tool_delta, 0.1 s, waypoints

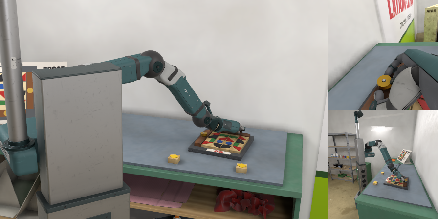R 307 774 1933, 15 60 78, 98 0 -19, 22, tips 16 22 107, 16 75 107, 6 43 72. Base. Camera 821, 1 33 94, 100 -2 0

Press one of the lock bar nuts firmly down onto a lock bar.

R502498506500500500499t500501500i500498500m500500506 B500500500
